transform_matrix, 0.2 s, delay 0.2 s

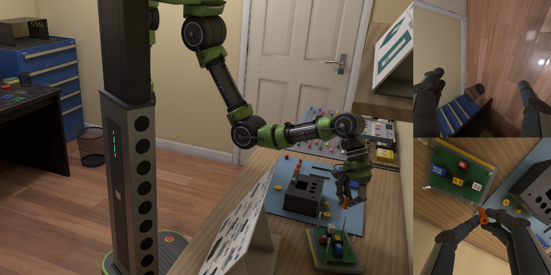R 220 -790 991, 7 9 -99, 23 97 10, 1, tips 0 -9 145, 12 13 147, -12 4 145. L 217 647 767, 54 41 -74, -62 -40 -67, 126, tips 0 75 145, 12 -74 147, -12 -74 147. Base. Camera -723 -1295 1620, 56 72 -41, 80 -60 3
right matrix: -0.971 0.227 0.072 0.220 0.233 0.969 0.087 -0.790 -0.050 0.101 -0.994 0.991; gripper: 0.001; thumb: 0.000 -0.009 0.145; index: 0.012 0.013 0.147; middle: -0.012 0.004 0.145
left matrix: 0.568 -0.623 0.537 0.217 -0.822 -0.397 0.409 0.647 -0.042 -0.673 -0.738 0.767; gripper: 0.126; thumb: 0.000 0.075 0.145; index: 0.012 -0.074 0.147; middle: -0.012 -0.074 0.147
base: 0.000 0.000 0.000

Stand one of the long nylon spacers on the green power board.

right matrix: -0.970 0.233 0.072 0.206 0.239 0.967 0.084 -0.808 -0.050 0.099 -0.994 0.981; gripper: 0.000; thumb: 0.000 -0.005 0.144; index: 0.012 0.006 0.144; middle: -0.012 0.005 0.145
left matrix: 0.569 -0.624 0.536 0.217 -0.822 -0.398 0.408 0.647 -0.041 -0.673 -0.739 0.768
